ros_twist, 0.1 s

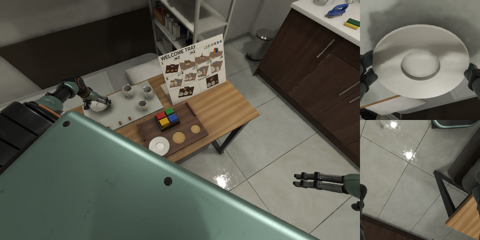R 315 -325 340, 0 0 -100, 0 100 0, 126, tips 0 -75 146, 12 74 147, -12 74 147. L 350 705 44, 19 10 -98, -44 90 0, 100, tips 0 61 146, 12 -56 147, -12 -57 147. Base. Camera 111 31 802, 42 22 -88, 46 -89 0

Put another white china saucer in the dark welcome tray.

right_twist: {linear: {x: 0.000, y: 0.000, z: 0.000}, angular: {x: 0.00, y: 0.00, z: 0.00}}
right_gripper: {position: 0.126}
right_thumb: {thumb_x: 0.000, thumb_y: 0.000, thumb_z: 0.000}
right_index: {index_x: 0.000, index_y: 0.000, index_z: 0.000}
right_middle: {middle_x: 0.000, middle_y: 0.000, middle_z: 0.000}
left_twist: {linear: {x: -0.005, y: -0.100, z: 0.145}, angular: {x: 0.01, y: 0.00, z: 0.38}}
left_gripper: {position: 0.086}
left_thumb: {thumb_x: 0.000, thumb_y: 0.000, thumb_z: 0.000}
left_index: {index_x: 0.000, index_y: 0.000, index_z: 0.000}
left_middle: {middle_x: 0.000, middle_y: 0.000, middle_z: 0.000}
cmd_vel: {linear: {x: 0.000, y: 0.000}, angular: {z: 0.00}}
